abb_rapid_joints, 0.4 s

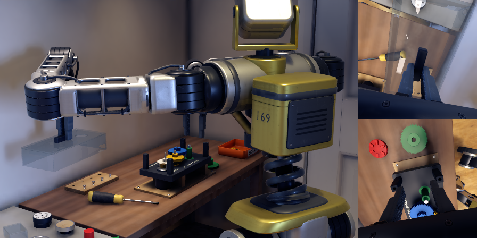R joints 88 26 -92 90 -92 87 -51, 470 -83 136, 0 0 -100, -90 -43 0, 46. L joints 84 70 -75 101 -90 100 -29, 424 367 204, 0 0 -100, 87 50 0, 13. Torso joints 378. Base. Camera -969 861 600, 83 -51 -24, -52 -85 0
T_ROB_R: MoveAbsJ [87.9,25.8,-92.2,90.0,-92.0,86.8,-51.0], vmax, fine, tool0;
T_ROB_R: g_MoveTo 45.7;
T_ROB_L: MoveAbsJ [83.9,69.9,-74.7,100.9,-90.2,99.7,-29.4], vmax, fine, tool0;
T_ROB_L: g_MoveTo 13.4;
Set_torso [378.3];
Set_base [0.0,0.0,0.0];

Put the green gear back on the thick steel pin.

T_ROB_R: MoveAbsJ [82.8,33.5,-94.3,85.7,-95.6,81.3,-62.5], vmax, fine, tool0;
T_ROB_L: MoveAbsJ [84.0,69.9,-74.7,100.9,-90.2,99.8,-29.4], vmax, fine, tool0;
T_ROB_L: g_MoveTo 0.0;
Set_base [0.0,0.1,0.0];
